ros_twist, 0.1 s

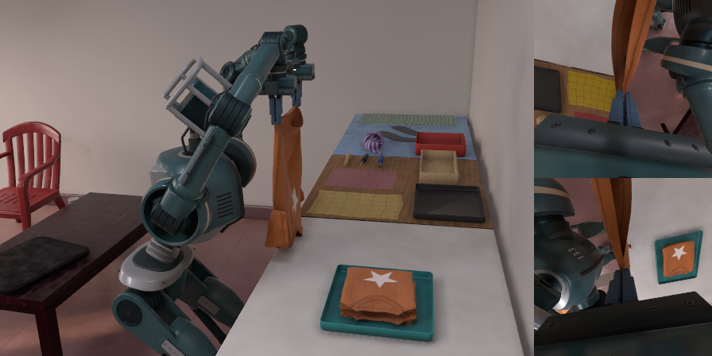R 262 33 426, 0 0 -100, 100 1 0, 3. L 262 291 425, 0 -1 -100, -100 1 0, 3. Base. Camera 668 -1529 781, -26 92 -31, 97 26 -3

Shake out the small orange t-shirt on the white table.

right_twist: {linear: {x: 0.000, y: 0.000, z: 0.000}, angular: {x: 0.00, y: 0.00, z: 0.00}}
right_gripper: {position: 0.002}
left_twist: {linear: {x: 0.000, y: 0.000, z: 0.000}, angular: {x: 0.00, y: 0.00, z: 0.00}}
left_gripper: {position: 0.001}
cmd_vel: {linear: {x: 0.000, y: 0.000}, angular: {z: 0.00}}
